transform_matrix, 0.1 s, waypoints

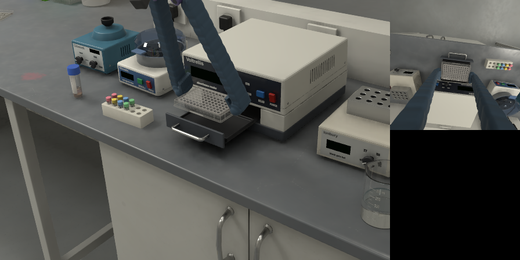R 697 -755 110, 26 -26 -93, 71 71 0, 123. Camera -329 -662 621, 86 -5 -50, -9 -100 -5
matrix: -0.659 0.706 0.259 0.697 0.655 0.708 -0.264 -0.755 -0.370 -0.004 -0.929 0.110; gripper: 0.123

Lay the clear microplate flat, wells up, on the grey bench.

matrix: -0.650 0.713 0.263 0.679 0.661 0.701 -0.269 -0.766 -0.376 -0.001 -0.927 0.111; gripper: 0.118
